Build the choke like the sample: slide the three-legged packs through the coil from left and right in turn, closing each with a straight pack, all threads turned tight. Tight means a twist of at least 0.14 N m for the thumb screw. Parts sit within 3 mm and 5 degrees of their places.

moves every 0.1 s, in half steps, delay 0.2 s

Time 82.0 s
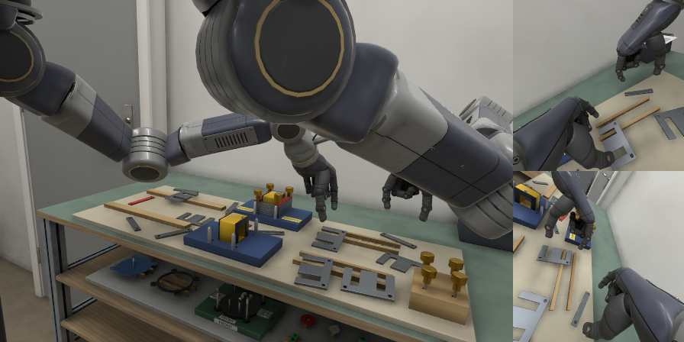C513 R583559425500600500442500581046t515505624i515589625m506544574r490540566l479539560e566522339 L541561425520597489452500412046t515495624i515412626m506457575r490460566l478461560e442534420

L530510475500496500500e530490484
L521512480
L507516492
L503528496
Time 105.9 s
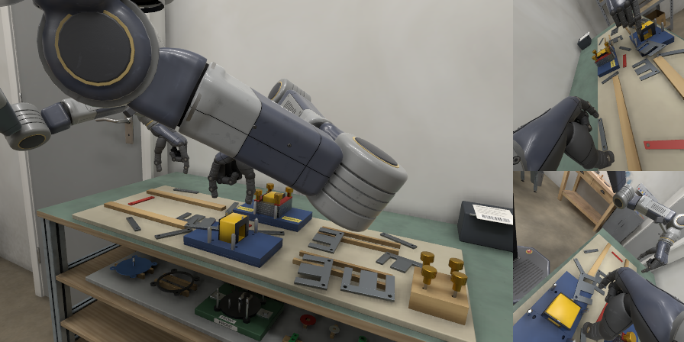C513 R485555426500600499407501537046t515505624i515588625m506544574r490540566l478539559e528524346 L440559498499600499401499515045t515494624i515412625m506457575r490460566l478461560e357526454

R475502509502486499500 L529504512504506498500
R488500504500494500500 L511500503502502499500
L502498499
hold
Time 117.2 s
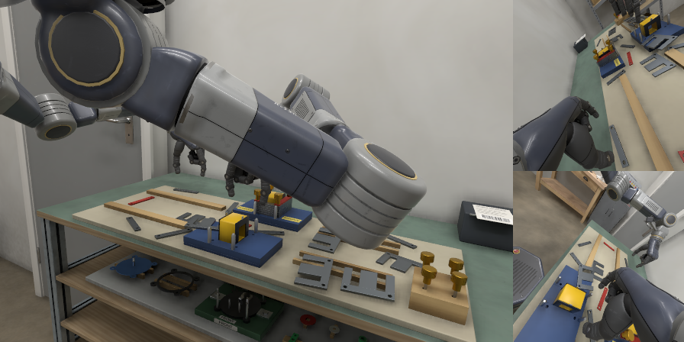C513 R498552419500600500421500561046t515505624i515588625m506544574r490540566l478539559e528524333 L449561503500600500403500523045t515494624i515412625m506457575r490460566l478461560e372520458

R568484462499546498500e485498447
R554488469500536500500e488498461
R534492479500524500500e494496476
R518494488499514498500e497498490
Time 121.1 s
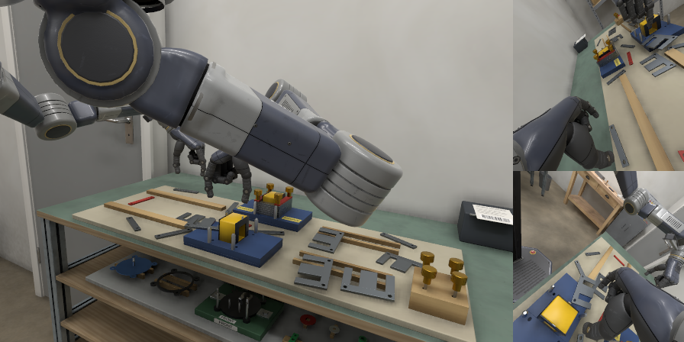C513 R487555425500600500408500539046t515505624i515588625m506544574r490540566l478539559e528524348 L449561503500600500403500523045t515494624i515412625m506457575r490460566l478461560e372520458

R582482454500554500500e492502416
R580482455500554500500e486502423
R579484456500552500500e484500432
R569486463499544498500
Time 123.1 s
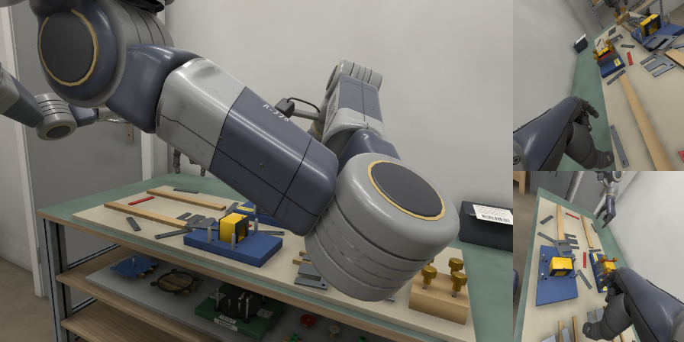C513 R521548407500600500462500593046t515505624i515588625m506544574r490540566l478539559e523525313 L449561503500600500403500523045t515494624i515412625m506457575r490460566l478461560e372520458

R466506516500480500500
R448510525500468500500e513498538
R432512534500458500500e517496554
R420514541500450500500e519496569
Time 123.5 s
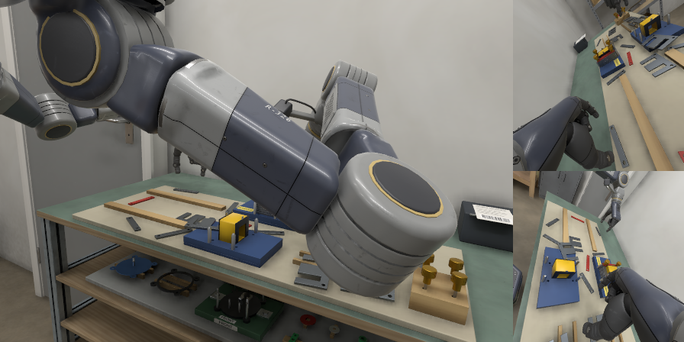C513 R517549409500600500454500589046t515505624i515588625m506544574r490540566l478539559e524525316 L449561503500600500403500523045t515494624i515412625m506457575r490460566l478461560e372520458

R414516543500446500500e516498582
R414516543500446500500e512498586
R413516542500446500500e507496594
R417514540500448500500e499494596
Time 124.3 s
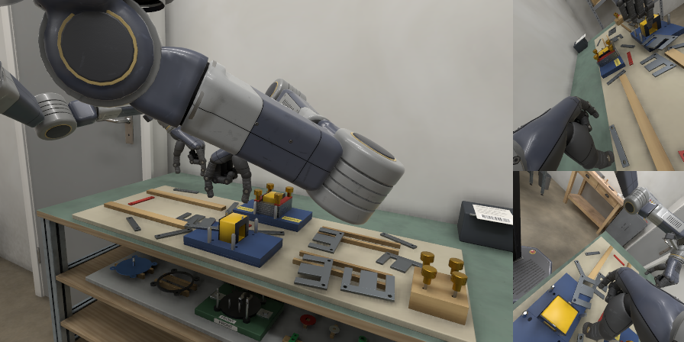C513 R483555427500600500405500532046t515505624i515588625m506544574r490540566l478539559e528523350 L449561503500600500403500523045t515494624i515412625m506457575r490460566l478461560e372520458

R488500504
hold
hold
hold
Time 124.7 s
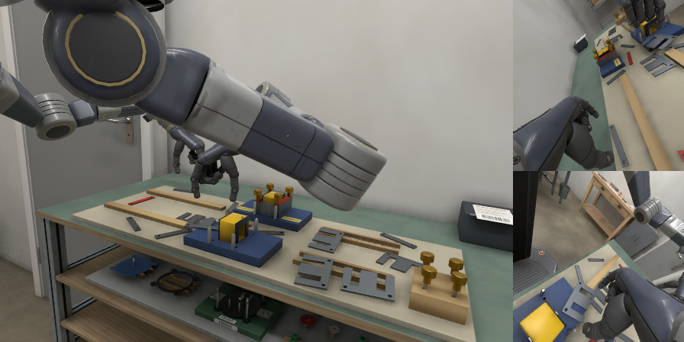C513 R477557430501600500402501519046t515505624i515588625m506544574r490540566l478539559e527522357 L449561503500600500403500523045t515494624i515412625m506457575r490460566l478461560e372520458

hold
hold
R501500497
hold
R501498497
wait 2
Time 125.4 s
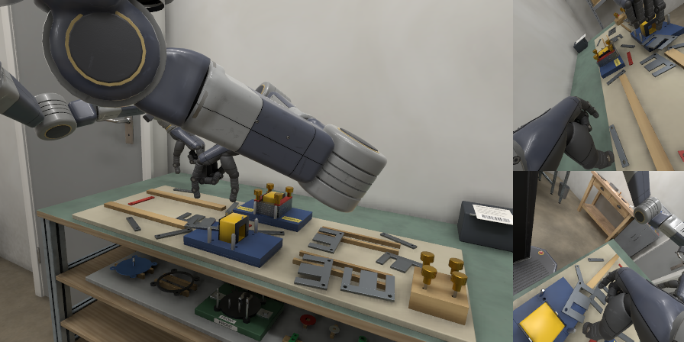C513 R478557430500600500402500520046t515505624i515588625m506544574r490540566l478539559e527522357 L449561503500600500403500523045t515494624i515412625m506457575r490460566l478461560e372520458

R506498494500504500500
R517496489500510500500
R533492480500520500500
R548488470500532500500e510502442
R564486463500542500500e510502420
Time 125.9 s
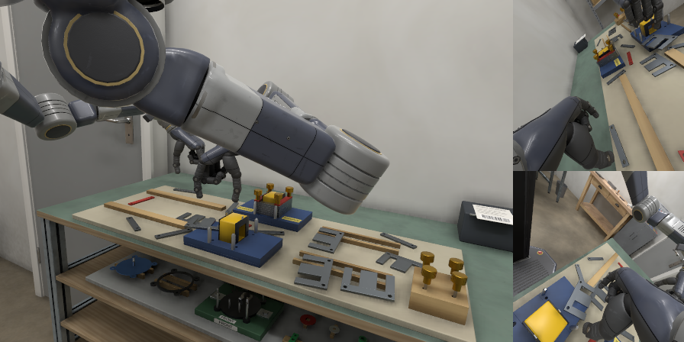C513 R479556429500600500403500523046t515505624i515588625m506544574r490540566l478539559e527523355 L449562503500600500403500523045t515494624i515412625m506457575r490460566l478461560e372520458

R577484457500550500500e503504412
R582482454500554500500e497504409
R582482454500554500500e491504414
R580482455500554500500e485502422
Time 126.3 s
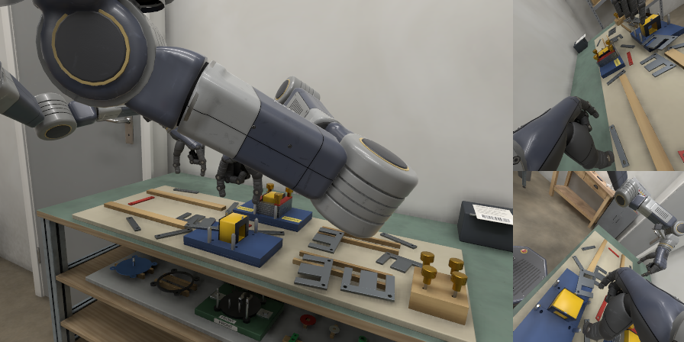C513 R493553421500600500415500552046t515505624i515588625m506544574r490540566l478539559e529524338 L449561503500600500403500523045t515494624i515412625m506457575r490460566l478461560e372520458

R579482458500552500500e484500432
R569484463500546500500e485498447
R554488469499536498500e488496461
R534492479499524498500
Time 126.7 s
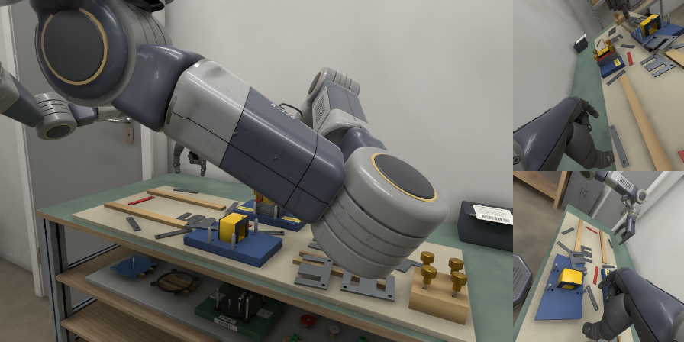C513 R512550411500600500443499582046t515505624i515588625m506544574r490540566l478539559e525524319 L449561503500600500403500523045t515494624i515412625m506457575r490460566l478461560e372520458

R518494488500514500500
R508496494500506500500
hold
hold
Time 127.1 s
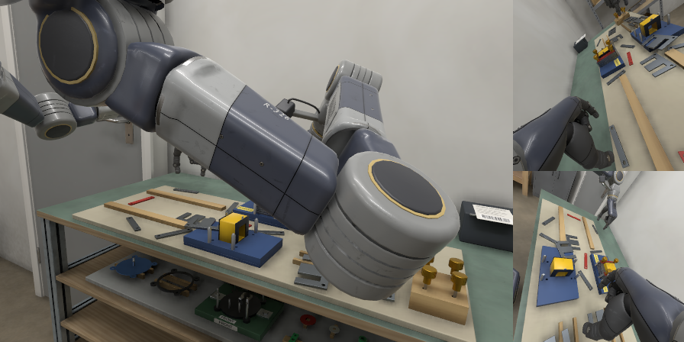C513 R521548407500600500462500592046t515505624i515588625m506544574r490540566l478539559e523524313 L449561503500600500403500523045t515494624i515412625m506457575r490460566l478461560e372520458

hold
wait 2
R496498500
hold
hold
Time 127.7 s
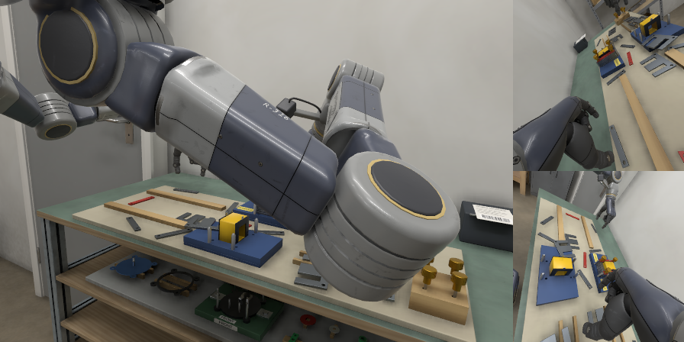C513 R522548406500600500462500593046t515505624i515588625m506544574r490540566l478539559e523524312 L449561503500600500403500523045t515494624i515412625m506457575r490460566l478461560e372520458

hold
R490502503500496500500
R480504509500488500500
R466506516500478500500
R451508526500468500500
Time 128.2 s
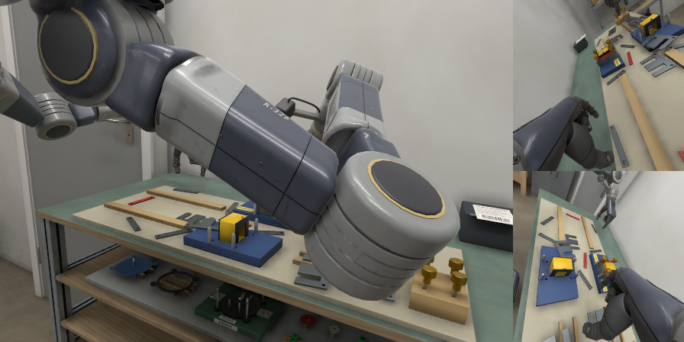C513 R521548407500600500461500592046t515505624i515588625m506544574r490540566l478539559e523524313 L449561503500600500403500523045t515494624i515412625m506457575r490460566l478461560e372520458

R433512536500458500500e520496555
R421514542500450500500e521494570
R414514543500446500500e517496584
R413514544500444500500e512496591
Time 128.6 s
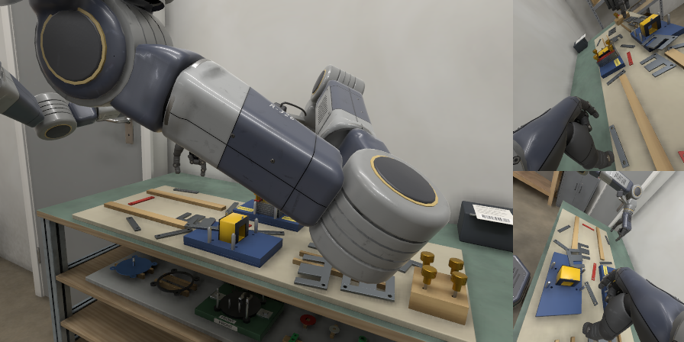C513 R510550413500600500440500580046t515505624i515588625m506544574r490540566l478539559e526524321 L449561503500600500403500523045t515494624i515412625m506457575r490460566l478461560e372520458

R414516543500444500500e506494596
R419516543500448500500e498494598
R429512538502456499500e491496586
R443510528503464501500e489494569
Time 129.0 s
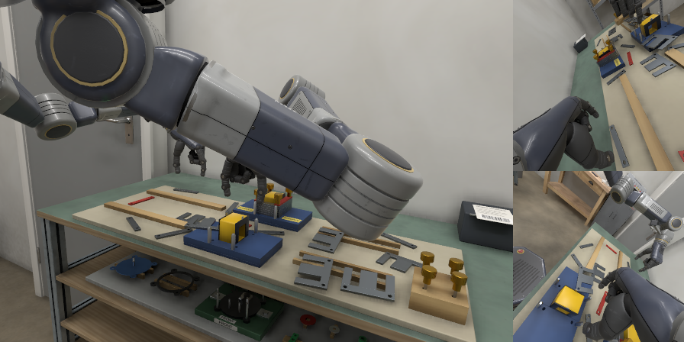C513 R491554423500600499412500548046t515505624i515588625m506544574r490540566l478539559e529523341 L449561503500600500403500523045t515494624i515412625m506457575r490460566l478461560e372520458

R461506516501474502500
R477502508500486500500
R490500503500494500500
hold
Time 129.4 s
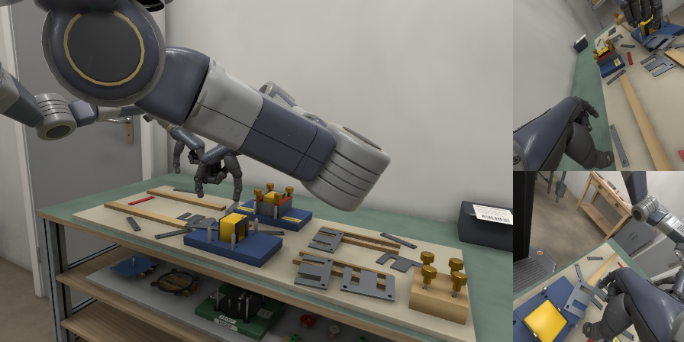C513 R479556430500600500402500521046t515505624i515588625m506544574r490540566l478539559e527522357 L449562503500600500403500523045t515494624i515412625m506457575r490460566l478461560e372520458

hold
hold
hold
hold
R501500497
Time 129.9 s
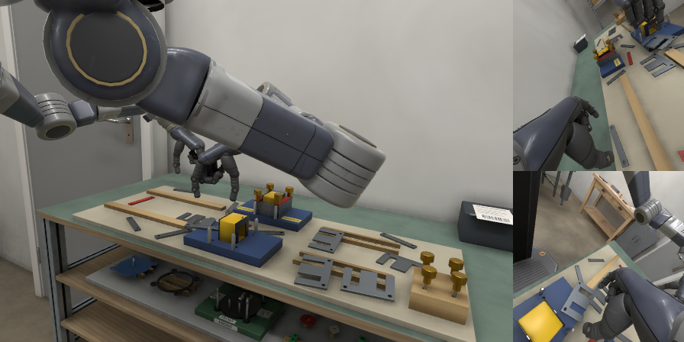C513 R477557430500600500402500518046t515505624i515588625m506544574r490540566l478539559e527522358 L449561503500600500403500523045t515494624i515412625m506457575r490460566l478461560e372520457

hold
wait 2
R506496494500506500500
R517494489500512500500
R533492480502522499500
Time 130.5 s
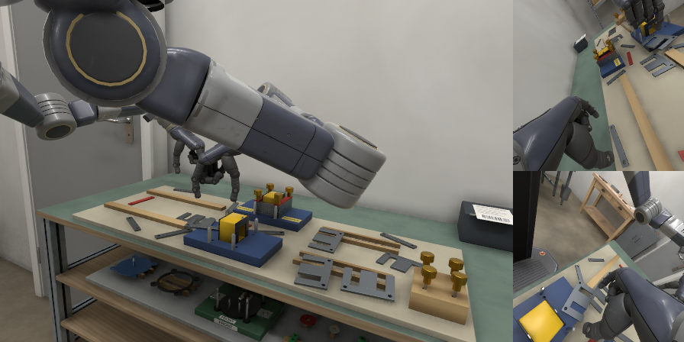C513 R478557430500600500402500518046t515505624i515588625m506544574r490540566l478539559e527522358 L449561503500600500403500523045t515494624i515412625m506457575r490460566l478461560e372520458

R547490473502532499500
R563486462500542500500e509504423
R576482455500550500500e506502409
R581482452500554500500e499504408
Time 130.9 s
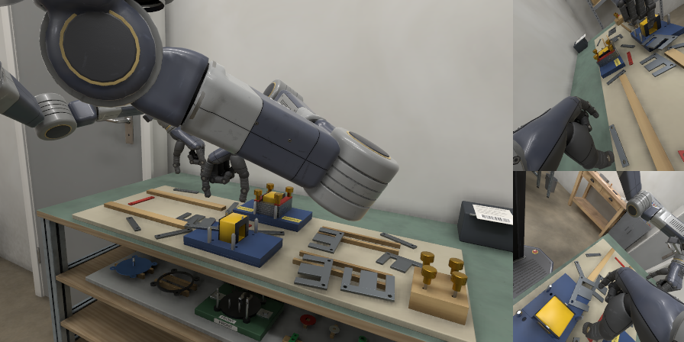C513 R485555427500600500406500534046t515505624i515588625m506544574r490540566l478539559e528523349 L449561503500600500403500523045t515494624i515412625m506457575r490460566l478461560e372520458

R582482454500556500500e492504412
R582482454500556500500e486500419
R580482455500552500500e483500430
R568484462500544500500e484500445
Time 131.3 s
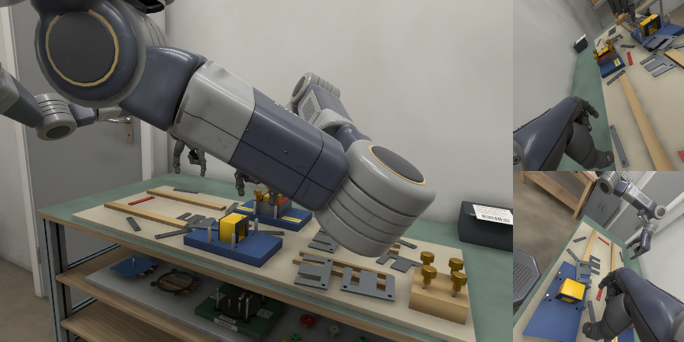C513 R503551417500600500428500569046t515505624i515588625m506544574r490540566l478539559e528524328 L449561503500600500403500523045t515494624i515412625m506457575r490460566l478461560e372520458

R554488469499536498500e488498461
R534492479499526498500e493496479
R518494488500514500500e497496486
R508496494500506500500e500498496
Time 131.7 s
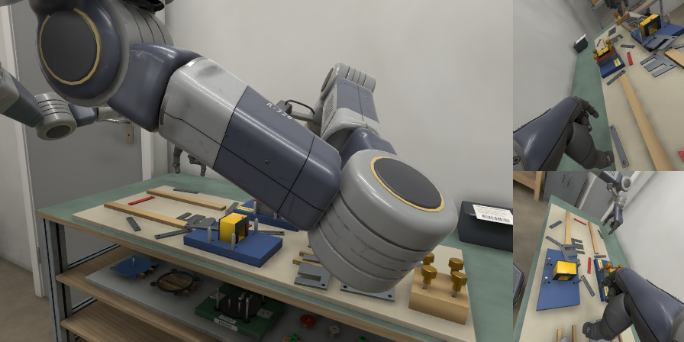C513 R519548408500600500456500590046t515505624i515588625m506544574r490540566l478539559e524524314 L449561503500600500403500523045t515494624i515412625m506457575r490460566l478461560e372520458

hold
hold
hold
hold
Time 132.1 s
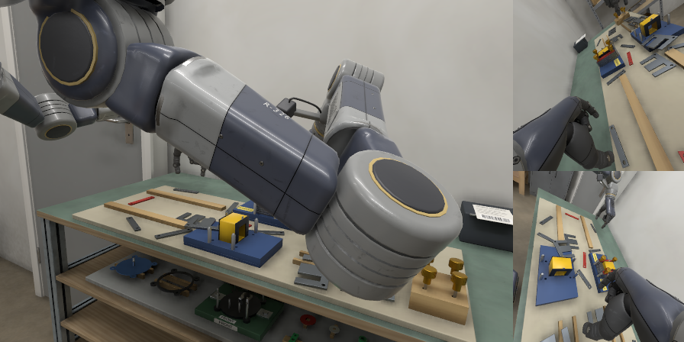C513 R522548407500600500463500593046t515505624i515588625m506544574r490540566l478539559e523524312 L449561503500600500403500523045t515494624i515412625m506457575r490460566l478461560e372520458

hold
R496500500
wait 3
R489498501500496500500 L490494498
R479500507500488500500 L484490500499502498500
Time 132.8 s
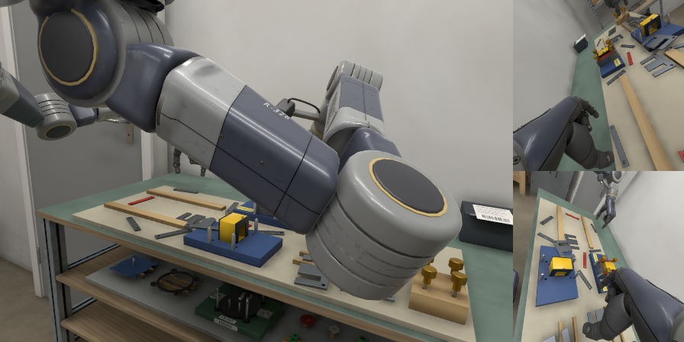C513 R521548407500600500462500593046t515505624i515588625m506544574r490540566l478539559e523524312 L449561503500600500403500523045t515494624i515412625m506457575r490460566l478461560e372520458

R462504513500478500500 L481488499
R444506523500468500500 L482490500500502500500
R426508531500456500500e517496554 L488494499
R412510535500448500500e521494568
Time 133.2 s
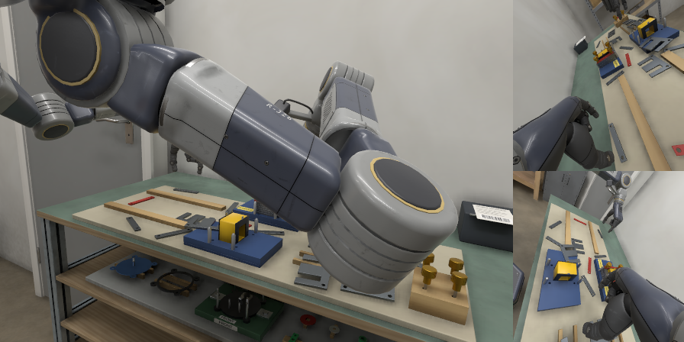C513 R515549409500600500451500587046t515505624i515588625m506544574r490540566l478539559e524524315 L446560503500600500403500524045t515494624i515412625m506457575r490460566l478461560e370520458

R409512537500446500500e517496579
R407512538500446500500e513496588
R407510538500444500500e508494596
R409510537500446500500e501494599
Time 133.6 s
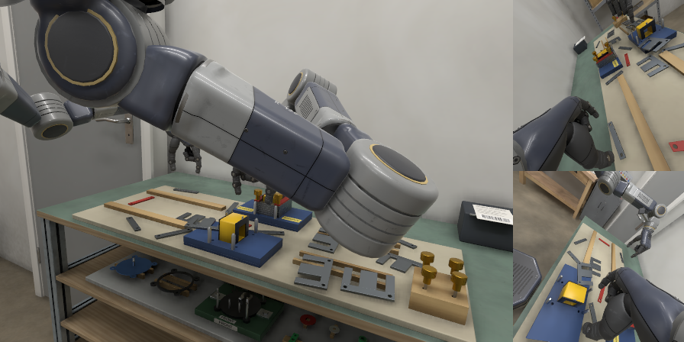C513 R496551418500600500421500561046t515505624i515588625m506544574r490540566l478539559e528524329 L446559503500600500403500524045t515494624i515412625m506457575r490460566l478461560e369520458

R422510532502454499500e494494587
R438508524502464499500e490494571
R458504515501476502500
R477502508501486502500
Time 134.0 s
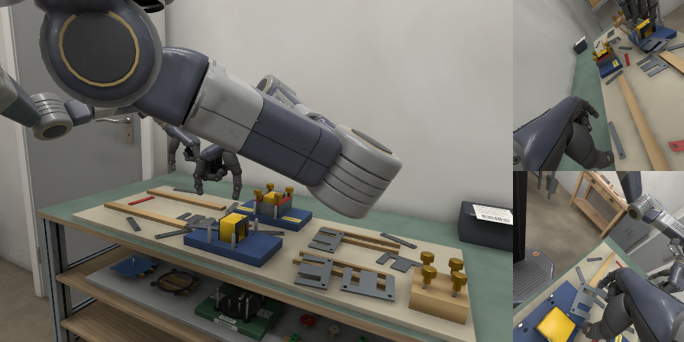C513 R478554426501600500404501527046t515505624i515588625m506544574r490540566l478539559e529522350 L446559503500600500403500524045t515494624i515412625m506457575r490460566l478461560e369520458

R489500501500494500500
R497498499500498500500
hold
hold
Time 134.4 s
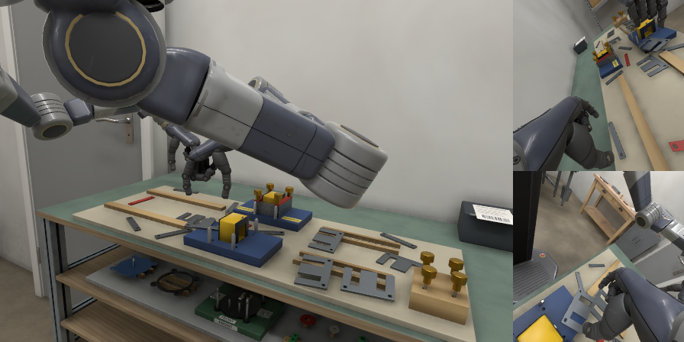C513 R473554427500600500402500517046t515505624i515588625m506544574r490540566l478539559e527521358 L446559503500600500403500524045t515494624i515412625m506457575r490460566l478461560e369520458

hold
hold
hold
R501500497
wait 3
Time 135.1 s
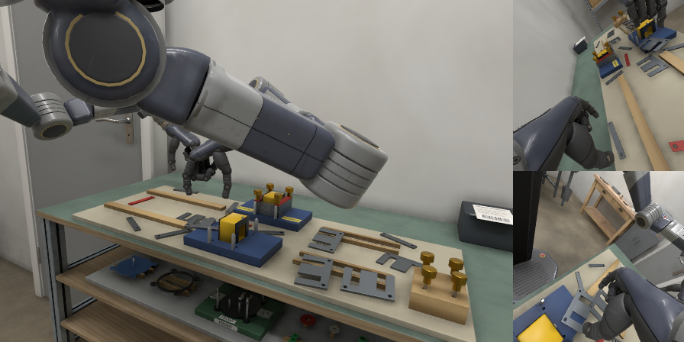C513 R473554427500600500401500517046t515505624i515588625m506544574r490540566l478539559e527521357 L446559503500600500403500524045t515494624i515412625m506457575r490460566l478461560e369520458

R497504495
R498512492
R498524488
R496534484
R496542484
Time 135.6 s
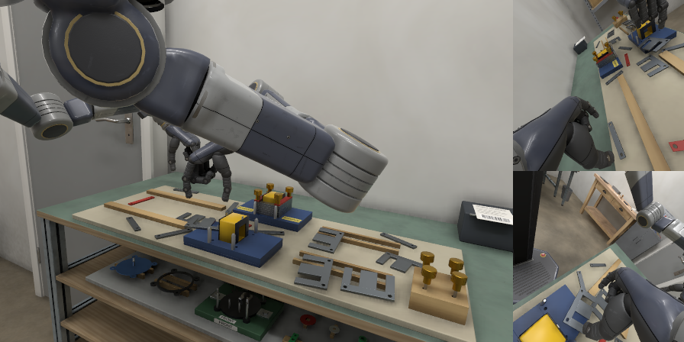C513 R473556426500600500401500517046t515505624i515588625m506544574r490540566l478539559e527522357 L446559503500600500403500524045t515494624i515412625m506457575r490460566l478461560e369520458

R496546488e494518485
R499538494
R499524498
R499514498
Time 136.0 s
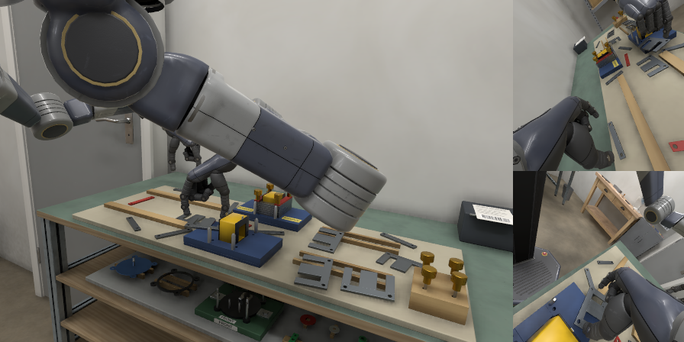C513 R473566424500600500401500517046t515505624i515588625m506544574r490540566l478539559e525527352 L446559503500600500403500524045t515494624i515412625m506457575r490460566l478461560e369520458

R499510498
R499506498
R499504498
hold
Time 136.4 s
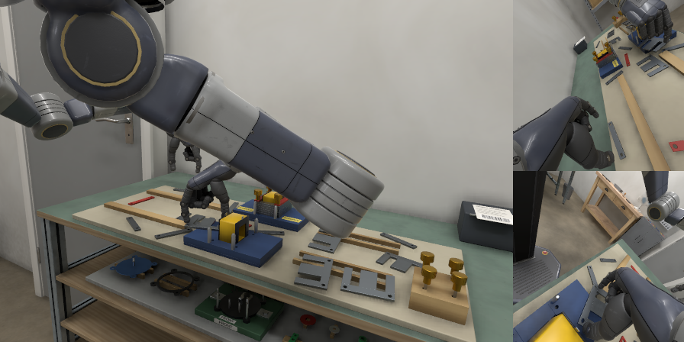C513 R473569424500600500401500517046t515505624i515588625m506544574r490540566l478539559e525529352 L446559503500600500403500524045t515494624i515412625m506457575r490460566l478461560e369520458

hold
Rt500504500i500495500
Rt500505500
Rt500505500i500494500
Rt500505500i500494500
Rt500507500i501492500m500500499r500500499
Rt501515499i502485499m500500497r500500497l501501498
Rt501522498i502478498l501501497
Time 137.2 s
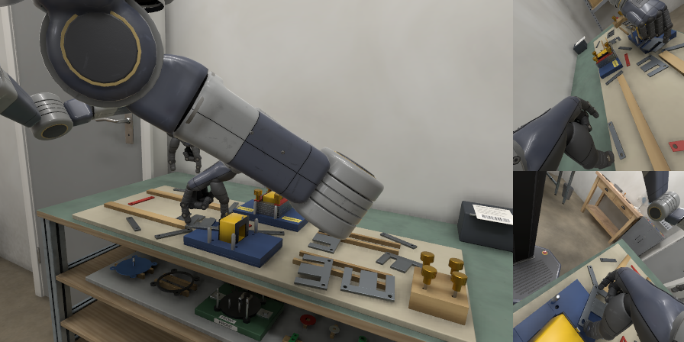C513 R473570424500600500401500517043t515507624i514586625m506544574r490540566l478539559e525529351 L446559503500600500403500524045t515494624i515412625m506457575r490460566l478461560e369520458

Rm500500497r500500497
Rm500500497r500500497l501500498
R499498498m500500497r500500497l501500498
R499494498m500500497r500500497l500500498
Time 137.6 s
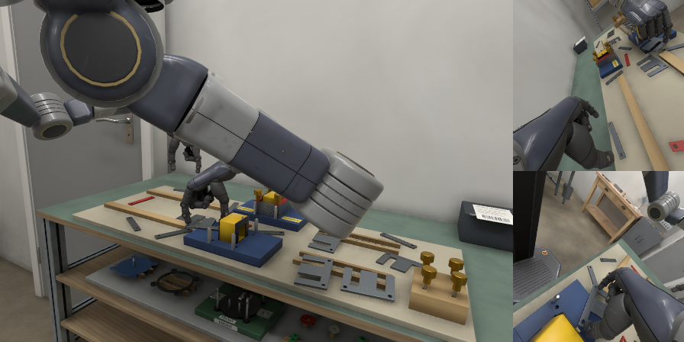C513 R473570424500600500401500517042t515507624i515585625m506544571r490540563l479540556e525529351 L446559503500600500403500524045t515494624i515412625m506457575r490460566l478461560e369520458

R499486498
R499478498500502500500m500500497r500501497l500500498
R498470496500514500500
R498464496500530500500m500500497r500501498l500501498
